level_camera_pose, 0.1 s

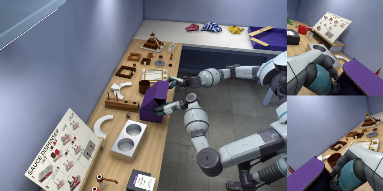R 143 1090 1325, -79 56 -24, -30 -2 95, 3, tips 21 45 154, 30 70 156, 6 66 153. L 92 1095 1109, -62 57 53, 66 1 75, 3, tips 21 -47 154, 30 -73 156, 6 -68 153. Base. Camera 1234, -1 66 75, 100 1 0
R536772581421556476470498595003t500500500i500500500m500500500 L523774527438557553566501575003t500500500i500500500m500500500 B500500500

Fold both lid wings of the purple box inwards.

R536774581422556474468499595000t501512496i499487495 L523774527439557555567501574000t500491497i499510496
